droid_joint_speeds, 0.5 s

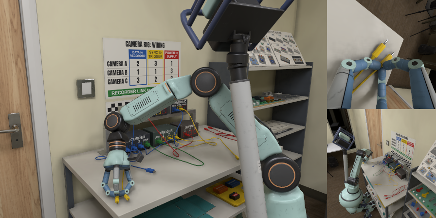R joints -44 25 88 25 69 -57, 269 438 857, -47 29 -83, 8 96 28, 6, tips 0 -11 132, 10 6 131, -8 6 133. Torso joints 91. Base. Camera -403 773 1296, 77 -61 -20, -62 -79 0

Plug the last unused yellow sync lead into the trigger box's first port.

[0.00, 0.00, 0.01, 0.00, -0.01, -0.01, 1.00, 0.000, 0.000, 0.000, -0.003, -0.001, -0.001, 0.002, -0.002, -0.002, 0.000, 0.000, 0.000, 0.000]
